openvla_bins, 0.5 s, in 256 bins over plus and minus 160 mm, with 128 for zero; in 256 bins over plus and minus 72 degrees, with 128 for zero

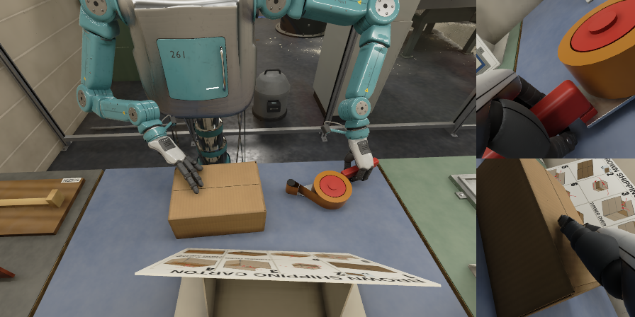R -175 65 711, 7 87 49, 69 31 -65, 30, tips 55 104 75, 27 144 97, 4 153 102. L 372 62 771, 3 70 71, -34 -67 67, 0, tips 22 -38 120, 20 -49 121, 5 -41 115. Base. Camera 616, -2 -70 -71

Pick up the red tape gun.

128 128 128 128 128 128 40 128 128 128 128 128 128 129 127 128 128 128 128 128 128 128 0 135 133 127 127 134 124 128 132 123 128 128 128
